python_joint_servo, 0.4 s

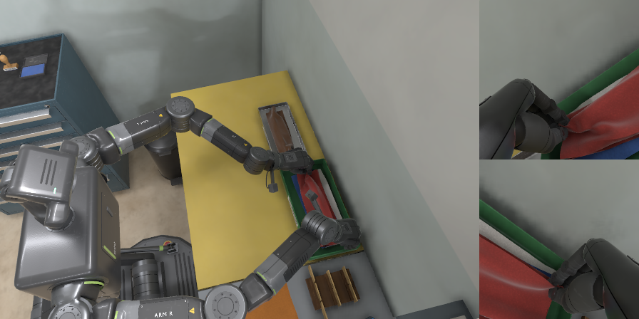R joints 94 12 -90 41 -114 56 -142, 751 -123 52, 0 0 -100, 100 -1 0, 0, tips 14 40 124, 23 48 125, 4 47 125, -13 46 122, -28 49 109. L joints 86 27 -91 76 19 -49 79, 732 123 49, 45 -1 -89, -89 1 -45, 0, tips 12 -42 124, 22 -52 126, 4 -48 125, -12 -47 122, -28 -49 109. Torso joints 211. Base. Camera 431 -357 1037, 7 51 -86, 97 -23 -6
right.servo_j([1.633, 0.202, -1.568, 0.719, -1.985, 0.971, -2.482])
right.gripper.move(0.000)
right.move_thumb(0.014, 0.040, 0.124)
right.move_index(0.023, 0.048, 0.125)
right.move_middle(0.004, 0.047, 0.125)
right.move_ring(-0.013, 0.046, 0.122)
right.move_little(-0.028, 0.049, 0.109)
left.servo_j([1.497, 0.478, -1.593, 1.334, 0.326, -0.862, 1.374])
left.gripper.move(0.000)
left.move_thumb(0.012, -0.042, 0.124)
left.move_index(0.022, -0.052, 0.126)
left.move_middle(0.004, -0.048, 0.125)
left.move_ring(-0.012, -0.047, 0.122)
left.move_little(-0.028, -0.049, 0.109)
torso.move(0.211)
base.move(0.000, 0.000, 0.000)

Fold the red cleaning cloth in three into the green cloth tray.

right.move_thumb(0.016, 0.056, 0.119)
right.move_index(0.020, 0.038, 0.121)
right.move_middle(0.004, 0.044, 0.124)
left.servo_j([1.500, 0.475, -1.594, 1.327, 0.356, -0.861, 1.356])
left.move_thumb(0.016, -0.057, 0.118)
left.move_index(0.020, -0.039, 0.122)
left.move_middle(0.004, -0.046, 0.123)
left.move_little(-0.027, -0.049, 0.109)
